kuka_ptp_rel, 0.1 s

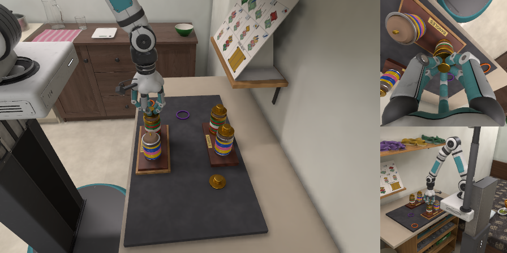R joints -9 20 136 -1 23 -64, 415 55 984, 1 -1 -100, 28 96 0, 21, tips 0 -18 147, 19 -6 144, 12 16 146, -10 15 146, -17 -5 146. Torso joints 807. Base. Camera 474 -573 1464, 10 73 -67, 99 -11 3

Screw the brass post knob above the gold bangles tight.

PTP_REL {A1 0.05, A2 0.27, A3 -0.45, A4 0.49, A5 0.65, A6 10.56}
GRIP(6.3)
